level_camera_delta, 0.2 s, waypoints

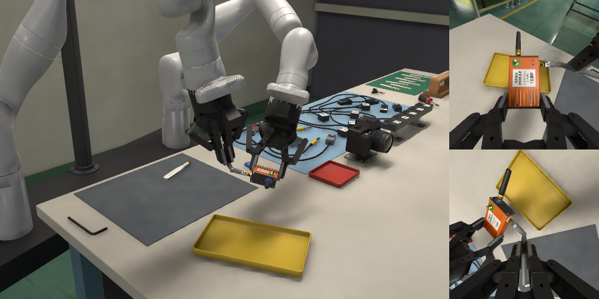R 8 354 788, 24 97 7, -87 25 -42, 7. L 101 405 827, -28 67 -69, -96 -16 23, 49. Camera 520, 1 41 91, 100 -2 0

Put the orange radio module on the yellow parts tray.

R502501499500500500493 L500500500500500500491
